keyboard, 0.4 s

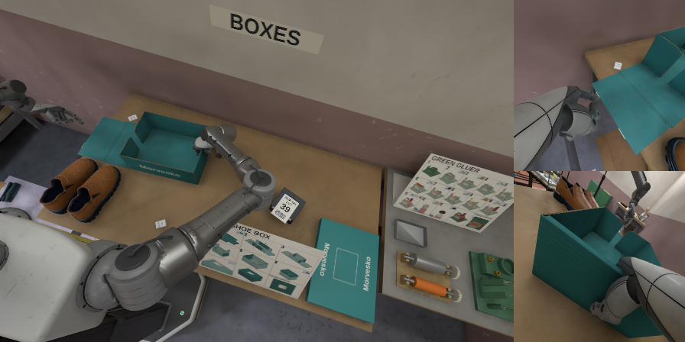R -169 1014 585, 0 100 0, -98 0 21, 5, tips 16 36 134, 25 56 136, 6 57 135, -12 57 132. L -819 983 683, 32 80 -51, -40 -37 -84, 0, tips 27 -86 102, 31 -119 131, 5 -44 70, -11 -41 63. Base. Camera 1062, 8 89 45, 100 -9 0

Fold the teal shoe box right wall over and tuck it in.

R> x5 L> a3 f13 l1
